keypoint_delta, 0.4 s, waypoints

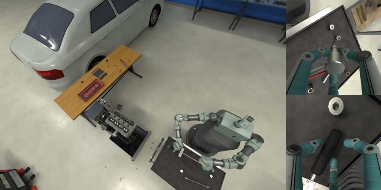R 266 1649 158, -5 100 -7, 57 8 82, 53, tips 0 -35 146, 30 17 146, -30 18 146. L 548 1487 -49, 41 88 -26, 72 -48 -50, 15, tips 0 19 146, 11 -7 145, -12 -7 145. Base. Camera 2515, -7 87 49, 100 9 0

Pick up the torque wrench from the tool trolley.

R499521499498500496503501503t500500500i500500500m500500500 L500499501509493492490506506t500468480i468525468m532524469 B500500500
